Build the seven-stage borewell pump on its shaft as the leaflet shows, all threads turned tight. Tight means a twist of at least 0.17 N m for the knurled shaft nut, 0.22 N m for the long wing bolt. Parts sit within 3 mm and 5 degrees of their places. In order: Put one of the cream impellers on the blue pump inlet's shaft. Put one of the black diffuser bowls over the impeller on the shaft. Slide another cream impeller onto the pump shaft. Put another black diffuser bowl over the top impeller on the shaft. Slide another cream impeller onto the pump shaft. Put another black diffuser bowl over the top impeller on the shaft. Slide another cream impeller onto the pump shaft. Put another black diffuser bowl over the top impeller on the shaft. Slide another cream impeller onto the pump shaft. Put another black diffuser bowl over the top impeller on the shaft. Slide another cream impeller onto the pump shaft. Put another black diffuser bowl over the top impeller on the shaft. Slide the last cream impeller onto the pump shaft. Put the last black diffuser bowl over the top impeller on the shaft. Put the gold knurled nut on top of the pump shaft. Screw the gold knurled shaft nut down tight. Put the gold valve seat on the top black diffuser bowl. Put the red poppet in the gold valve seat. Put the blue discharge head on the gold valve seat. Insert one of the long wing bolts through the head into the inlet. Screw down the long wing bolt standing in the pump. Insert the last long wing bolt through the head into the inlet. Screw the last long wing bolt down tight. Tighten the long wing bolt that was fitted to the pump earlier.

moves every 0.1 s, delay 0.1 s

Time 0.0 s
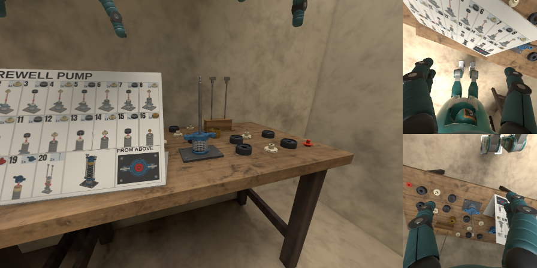C517 R530466316500600499418500442126t500425646i512574647m488574647e601423300 L444471316500600501582500558126t500575645i512426647m488426647e410425250 E465517

hold
B502498498
B506494494
B513488488
B519481481
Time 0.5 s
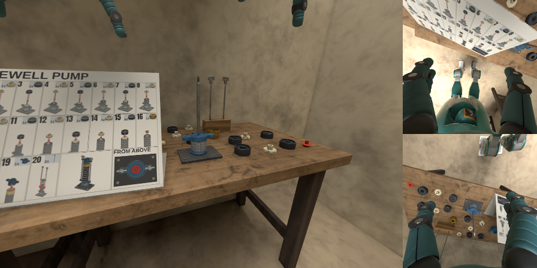C517 R530466316501600500418500442126t500425646i512574647m488574647e601423300 L444471315500600501582500558126t500575645i512426647m488426647e409425249 E465517

B524476476
B528472471
B532468468
B534465466
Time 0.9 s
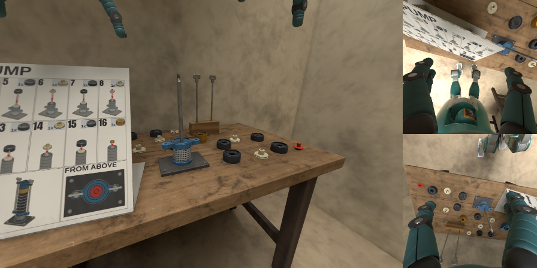C517 R530466316500600500418500442126t500425646i512574647m488574647e601423301 L444471315500600501582500558126t500575645i512426647m488426647e410425251 E465517

B535464465
B535465464
B534466465
B532468468
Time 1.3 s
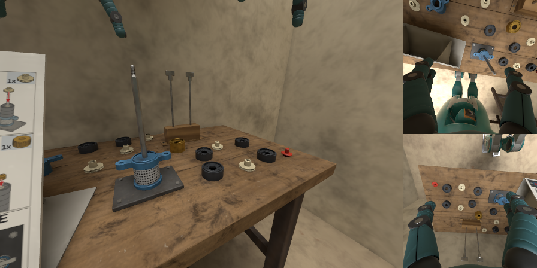C518 R530466316500600499418500442126t500425646i512574647m488574647e600423299 L444471316500600501582500558126t500575645i512426647m488426647e409425246 E465517

B528471471
B524476475
B519481480
B514487487
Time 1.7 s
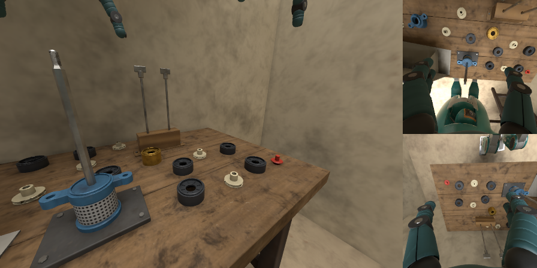C518 R530467317500600499418500442126t500425646i512574647m488574647e600423299 L444471316500600500582500558126t500575645i512426647m488426647e409425248 E465517

B508493493
hold
hold
hold
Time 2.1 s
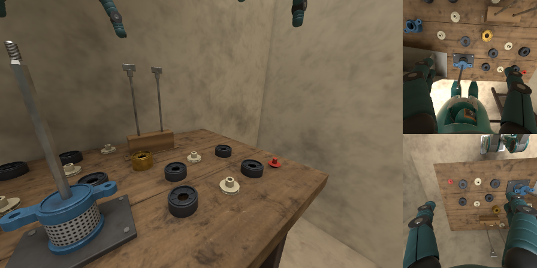C517 R530466316500600499418500442126t500425646i512574647m488574647e601423301 L444471316500600501582500558126t500575645i512426647m488426647e410425250 E465517

hold
hold
hold
hold
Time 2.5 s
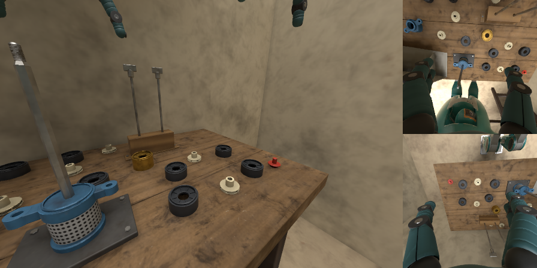C517 R530466316500600499418500442126t500425646i512574647m488574647e601423301 L444471316500600501582500558126t500575645i512426647m488426647e410425250 E465517

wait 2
L503501501501500498500
L506502502501501496500
L508504504501501495500e499502500
L512505505502501493500e498501499
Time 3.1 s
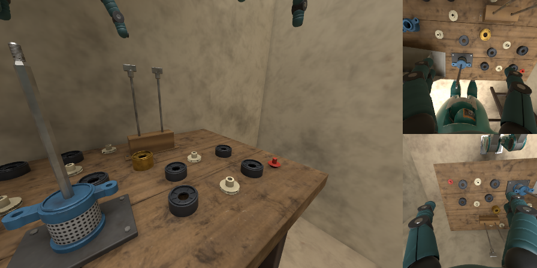C517 R530466316500600499418500442126t500425646i512574647m488574647e601423300 L445471316503600502582497557126t500575645i512426647m488426647e409425250 E465517

L515504506503501490500e496502498
L517504507504501488500e494505498
L519504508505501487500e494505498
L522503508505500485500e494505499
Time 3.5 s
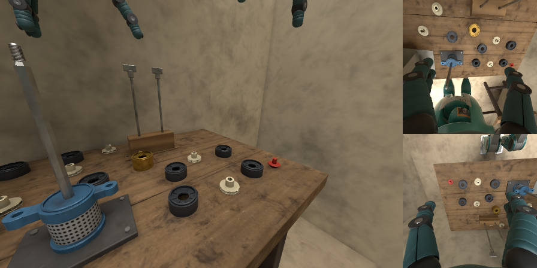C517 R530466316500600499418500442126t500425646i512574647m488574647e601423301 L453473319519598507581480555126t500575645i512426647m488426647e407427250 E465517

L525501509505499483500e493506498
L526499511506499482500e493506498
L526497512507498480500e492507498
L525493514507496479500e491508497
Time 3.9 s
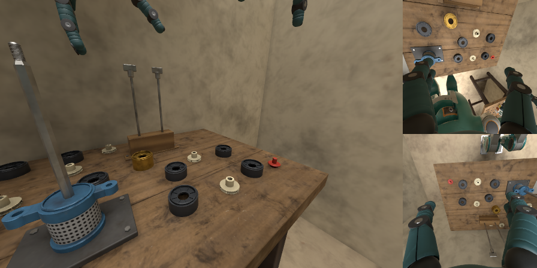C517 R530466316500600499418500442126t500425646i512574647m488574647e601423300 L465473324543589515572456553126t500575645i512426647m488426647e404429249 E465517

L523490516507494478500e491509498
L522486517507493477500e490509496
L518484519507491476500e490510496
L512482521507488476500e489511496
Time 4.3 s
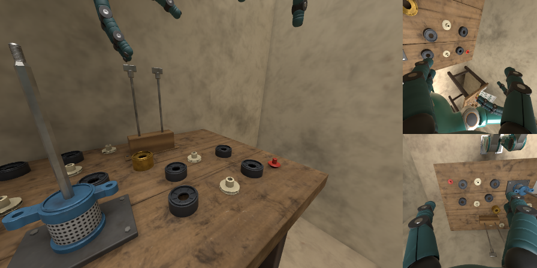C517 R530467316500600499418500442126t500425646i512574647m488574647e601423301 L476468332568567530547429553126t500575645i512426647m488426647e401433248 E465517

L505480524507485476500e488511494
L499480525507484476500e489511495
L499486522504483476500e490514497
L508496514499485475500e492518500
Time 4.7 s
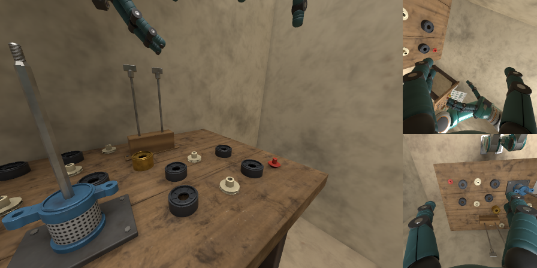C517 R530467316500600499418500442126t500425646i512574647m488574647e601423301 L477459343577536552507414550126t500575645i512426647m488426647e396438247 E465517

L514508507495486475500e495521504
L511514505492485477500e495523504
L501501502488484475500
L482480505487480472500
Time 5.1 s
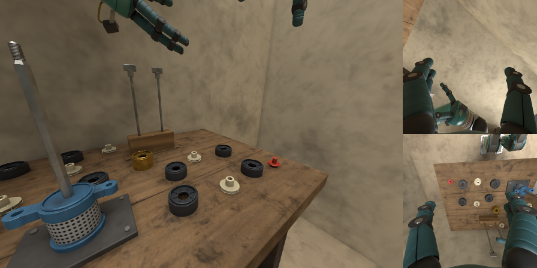C517 R530466316500600499418500442126t500425646i512574647m488574647e601423300 L482462346573514567464424555126t500575645i512426647m488426647e394447247 E465517

L463473510486476472500e486509487
L454480510484475474500e486511487
L452493505481476477500e486510486
L455501498479478480500e487507485
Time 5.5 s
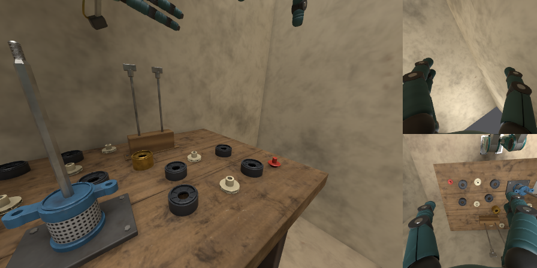C517 R530466316500600499418500442126t500425646i512574647m488574647e601423300 L465452350548506588420461546126t500575645i512426647m488426647e388451241 E465517

L459512490477481482500e488507485
L464519483476483484500e488506484
L469524477475485487500e490507486
L470522473475486491500e491503486
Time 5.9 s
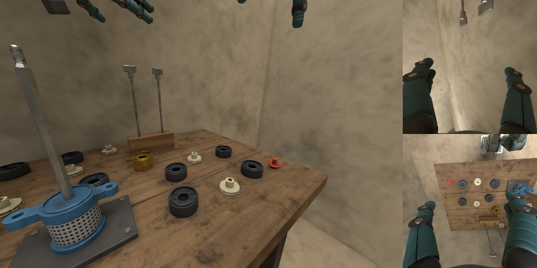C517 R530467316500600499418500442126t500425646i512574647m488574647e601423301 L448457346528525593405494530126t500575645i512426647m488426647e383454236 E465517

L466516472477485495500e492496485
L463512470479485498500e493492485
L465509467480487500500e494491483
L469509465480489501500e495491485
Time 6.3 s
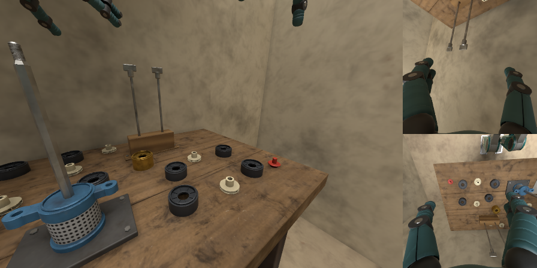C517 R530466316500600499418500442126t500425646i512574647m488574647e601423300 L433465332511553584401511506126t500575645i512426647m488426647e380453229 E465517

L473507463481490501500e495492485
L478505463482492501500e496491486
L481504463483493501500e497494489
L484503465485494502500e498495491
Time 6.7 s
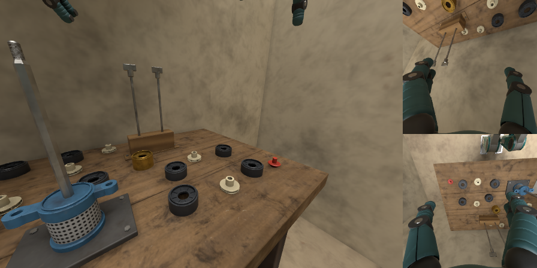C517 R530466316500600499418500442126t500425646i512574647m488574647e601423300 L421469315499575566401509488126t500575645i512426647m488426647e377449222 E465517

L487502467486496502500e497495489
L489500470488497501500e498496491
L491500473489497501500
L493500477491498501500
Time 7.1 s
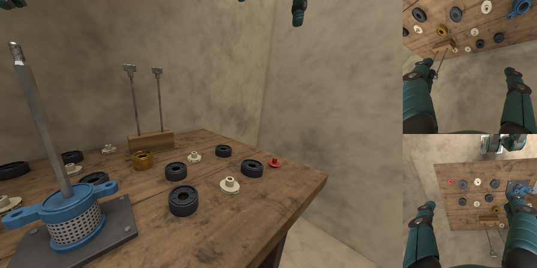C517 R530466316500600499418500442126t500425646i512574647m488574647e601423301 L414470298494588547402504480126t500575645i512426647m488426647e376447216 E465517

L494499481493498501500
L496499485494499501500
L497499490496499500500
L498500495498499500500
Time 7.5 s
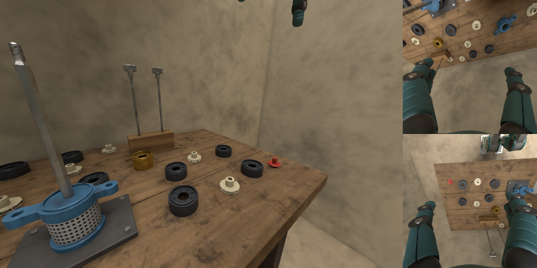C517 R530466316500600499418500442126t500425646i512574647m488574647e601423301 L412470290492592538403500477126t500575645i512426647m488426647e375445213 E465517

L499500499499500500500
hold
hold
E503500
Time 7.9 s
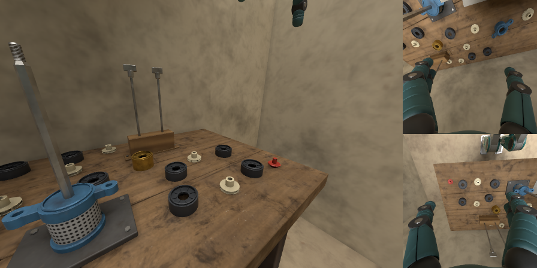C517 R530466316500600499418500442126t500425646i512574647m488574647e601423300 L412470289492593536403500477126t500575645i512426647m488426647e375445213 E465517

E520500
E550499
E584498
E611498
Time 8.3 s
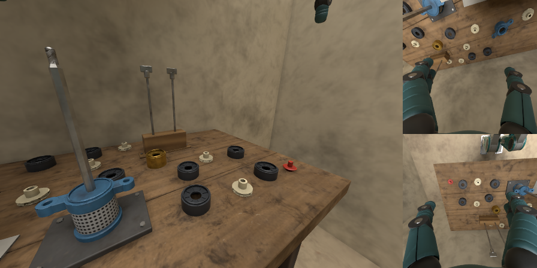C517 R546466310500600499410500457126t500425646i512574647m488574647e613423281 L424470304498593537400500494126t500575645i512426647m488426647e375445235 E475517

E625497
E622497
E603498
E570499
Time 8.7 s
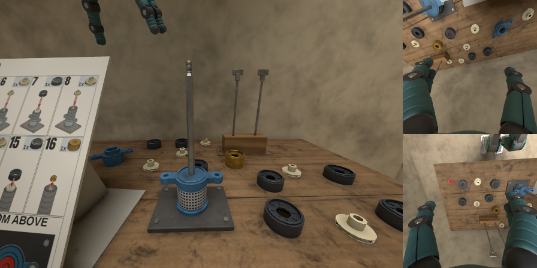C517 R581467276500600499400500508126t500425646i512574647m488574647e625423218 L473470331517593533411500545126t500575645i512426647m488426647e396446296 E505516

hold
hold
hold
hold
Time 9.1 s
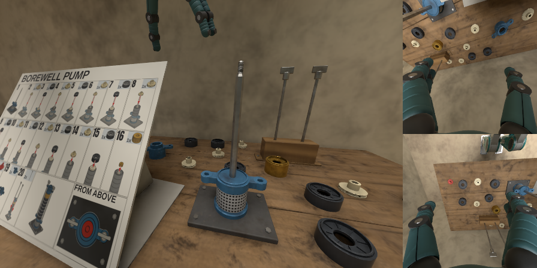C517 R587467265500600499402500521126t500425646i512574647m488574647e623423202 L487470334521593531417500556126t500575645i512426647m488426647e406446309 E512516

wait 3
E492500
E475500
E460501
E462501
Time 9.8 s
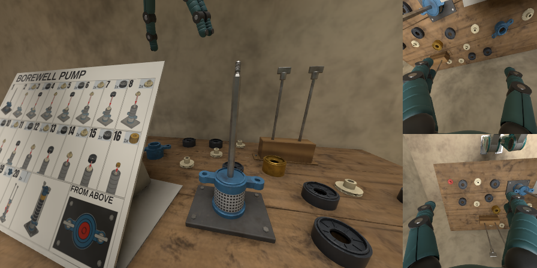C517 R585467268500600499402500518126t500425646i512574647m488574647e624423206 L483470333520593532415500553126t500575645i512426647m488426647e403446306 E510516

hold
hold
hold
hold
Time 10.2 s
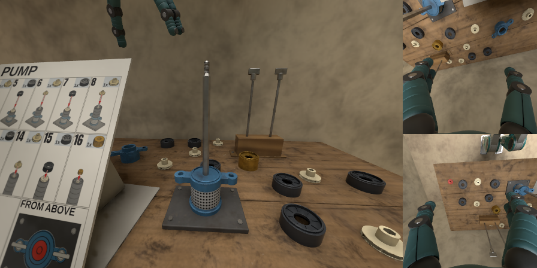C517 R579467279500600499400500505126t500425646i512574647m488574647e625423222 L469470330516593534409500542126t500575645i512426647m488426647e394446292 E503517

hold
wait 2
R505516507501496501500t500508500i500492500m500492500
R509533514502492503500t500512500i500488500m500488500e519530514
R510542519502490504500t500511500i500489500m500489500e516527510
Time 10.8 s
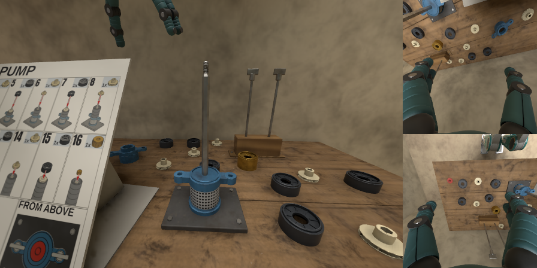C517 R581474282498600500400498498117t500432646i512566647m488566647e630430226 L469470330516593534409500542126t500575645i512426647m488426647e394446292 E503517

R507545522502489504500t500509499i500490499m500490499e508516507
R498544526503488504500t500507500i500489500m500489500e510524520 L499500499
R489539529503488504500t500506500i500489500m500489500
R480530530503489504500t500506500i500488500m500488500e510557552
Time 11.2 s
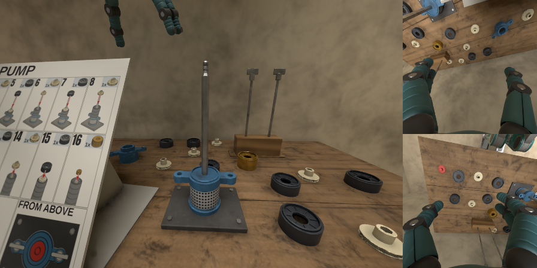C517 R581491291492600502402492482096t500442646i512555647m488555647e633437231 L469470330516593534409500542126t500575645i512426647m488426647e394446293 E503517

R473522529503490504500t500507500i500489500m500489500e500553553
R465514529503489504500t500507500i500489500m500489500e490547556
R460511529502489504500t500508500i500488500m500488500e481542557
R457509530503489504500t500509500i500488500m500488500e475531552
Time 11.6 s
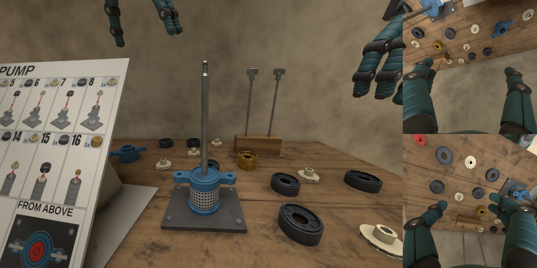C517 R565500306484599504408487464072t500451646i512539647m488539647e631465261 L469470330516593534409500541126t500575645i512426647m488426647e394446292 E503517

R456507530503488504500t500509500i500488500m500488500 Le501501501
R455504529503488505500t500509500i500494500m500494500
R455504528503488505500t500510500i500494500m500494500 L500501500
R455501528503488504500t500512500i500495500m500495500
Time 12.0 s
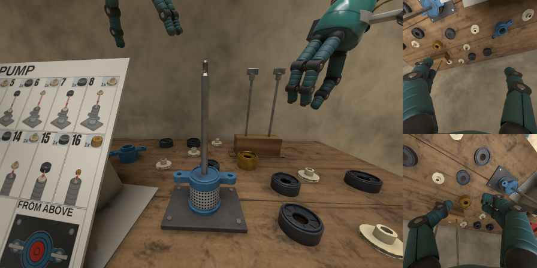C517 R547502317478597504416483449052t500460646i512530647m488530647e621473276 L469470330516593534409500541126t500575645i512426647m488426647e394446293 E503517

R455501527503488504500i500499500m500499500
R455501527503489505500t500504499i500495499m500494499
R454501527503489505500t500505500i500499500m500499500
R454501527503488505500t500506499i500495499m500496499
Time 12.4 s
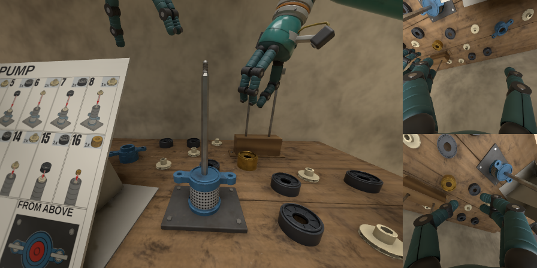C517 R524503331470595503430480432037t500470645i512525647m488524647e600478294 L469470330516593534409500541126t500575645i512426647m488426647e394446293 E503517

R454501526503488505500t500501500i500501500m500501500
R454503526503488505500t500501500i500501500
R453504525503489505500
R453505524503489504500
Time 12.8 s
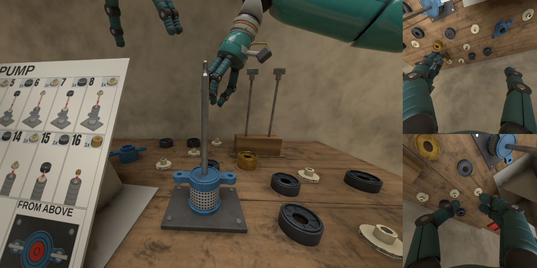C517 R503504342463593499445478419034t500473645i512525646m488525646e581479302 L469470330516593534409500541126t500575645i512426647m488426647e394446293 E503517

R452506523504488505500
R452510521504488505500
R452513518503489505500
R457521509503489505500
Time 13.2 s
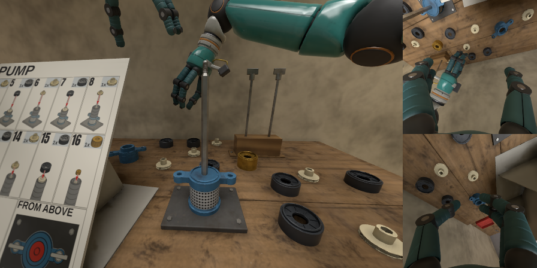C517 R481508351457590496462478410034t500474645i512525646m488525646e560477305 L469470330516593534409500541126t500575645i512426647m488426647e394446293 E503517

R464531498503489505500
R474539488503489504500
R482542481503489504500
R489540483503491504500
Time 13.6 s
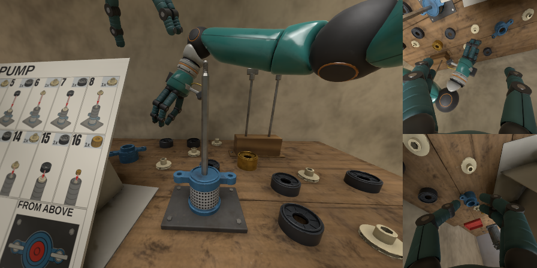C517 R469521347454588492478480405034t500474645i512525646m488525646e552483304 L469470330516593534409500541126t500575645i512426647m488426647e394446293 E503517

R495534490502494503500
R498521496501496501500
R500508499
R500501500500500500500
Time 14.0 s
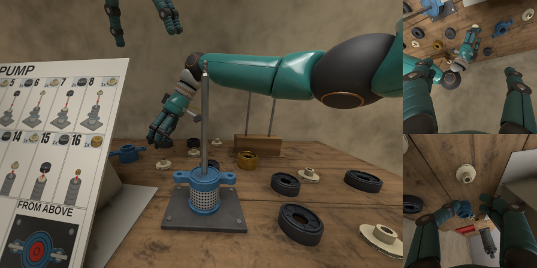C517 R467534343451587490488481403034t500474645i512525646m488525646e552493301 L469470330516593534409500542126t500575645i512426647m488426647e394446293 E503517

hold
R500500500t500502500i500499500m500499500
R502505499t500505500i500495500m500495500
R505513497
R506520497t500501500i500499500m500499500
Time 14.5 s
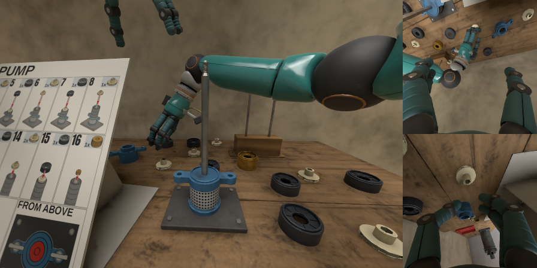C517 R468536343451587490487481403027t500478645i512522646m488522646e554495301 L469470330516593534409500542126t500575645i512426647m488426647e394446293 E503517

R503523498t500506498i500496499m500496499
R501521499t500501500i500499500m500499500
R500518500t500506498i500495499m500495499
R500511500t500498501i500500501m500500501
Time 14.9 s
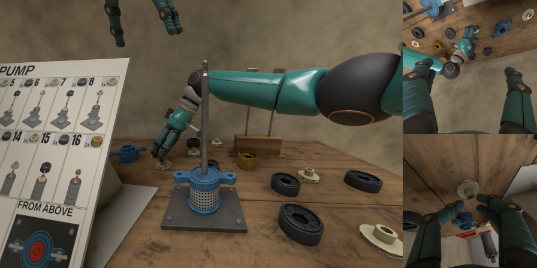C517 R469544342451587490487481403022t500480645i512520646m488520646e554499299 L469470330516593534409500541126t500575645i512426647m488426647e394446293 E503517

R500504500
hold
Rm500501500
Rt500503500i500497500m500505500
Rt500512497i500489497m500506500
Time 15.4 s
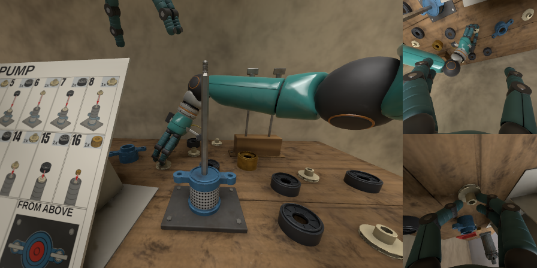C517 R469547342451587490487481403024t500479645i512520647m488520647e554500299 L469470330516593534409500541126t500575645i512426647m488426647e394446293 E503517

Rt500512497m500507500
Rt500512496i500490496m500507500
Rt500513496m500507500
Rt500512496i500489496m500506500
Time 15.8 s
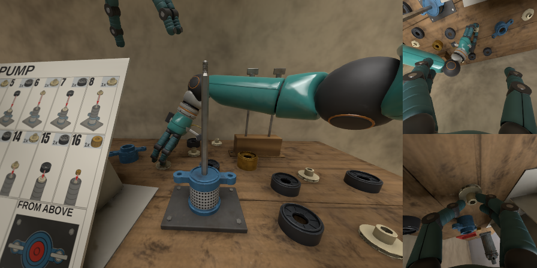C517 R469546342451587490487481403018t500487644i512515646m488528647e554500299 L469470330516593534409500542126t500575645i512426647m488426647e394446293 E503517

hold
Ri499490497
Ri499490497
Rt500506498i499490497
hold
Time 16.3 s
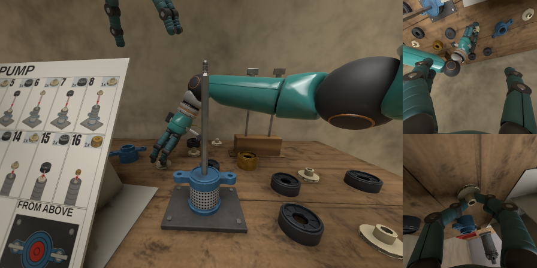C517 R469546342451587490487481403018t500489644i512516646m488533647e554500299 L469470330516593534409500542126t500575645i512426647m488426647e394446293 E503517

hold
R501488500
R503475500
R510465499500503500500
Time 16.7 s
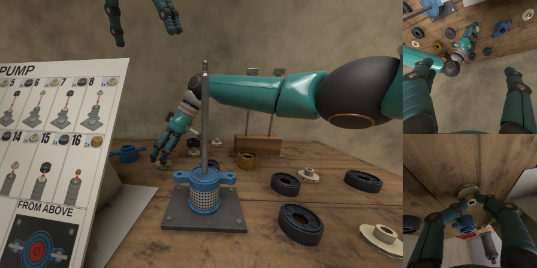C517 R469545342451587490487481403018t500489644i512515646m488533647e554499299 L469470330516593534409500542126t500575645i512426647m488426647e394446293 E503517

R520461498500505500500e526486505
R529460498500506500500
R534462497500506500500
R536464497499506500500
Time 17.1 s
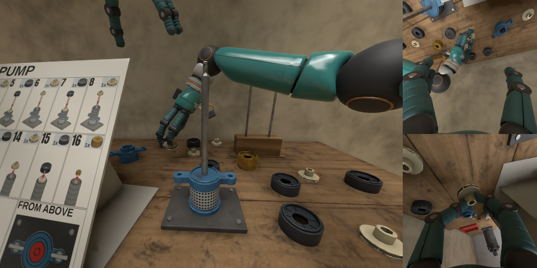C517 R477528342451587493481482404018t500489644i512515646m488533647e564494301 L469470330516593534409500542126t500575645i512426647m488426647e394446293 E503517

R537465497499506500500
R537466496500506500500
R537466495500506500500
R536465494499507500500
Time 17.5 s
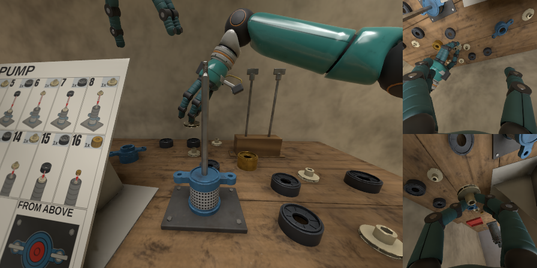C517 R493513340450587498471482406018t500489644i512515646m488533647e579489300 L469470330516593534409500542126t500575645i512426647m488426647e394446293 E503517

R534464491499507500500
R528463485500506500500
R522461480500506500500
R512462472500506500500
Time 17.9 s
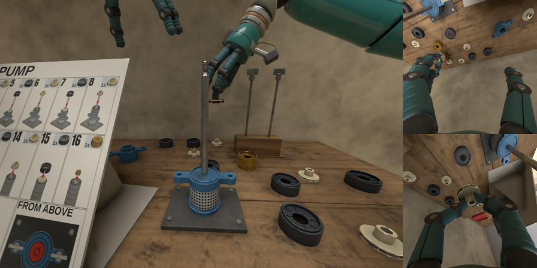C517 R508497336450587503462481410018t500489644i512515646m488533647e591483297 L469470330516593534409500542126t500575645i512426647m488426647e394446293 E503517

R500465466499506500500e510480498
R489471463499506500500
R480475461499506500500
R476479460499506500500
